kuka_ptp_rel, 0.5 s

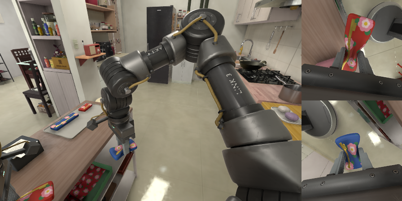R joints 131 24 -124 117 -60 26 -92, 469 -196 1007, 0 0 -100, 100 1 0, 35. L joints 134 11 -127 113 -49 30 -81, 466 110 1007, 0 0 -100, -100 0 0, 33. Torso joints 670. Base. Head -38 28. Camera 123 -56 1394, 70 -54 -47, -62 -79 0

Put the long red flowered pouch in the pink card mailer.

R: PTP_REL {A1 -0.04, A2 -0.03, A3 0.01, A4 -0.08, A5 0.00, A6 0.01, A7 -0.04}
R: GRIP(34.9)
L: PTP_REL {A1 -0.02, A2 0.00, A3 0.01, A4 0.07, A5 0.00, A6 -0.07, A7 0.06}
L: GRIP(32.7)
SET_base({forward 0.0, left 0.0, turn_left 17.09})
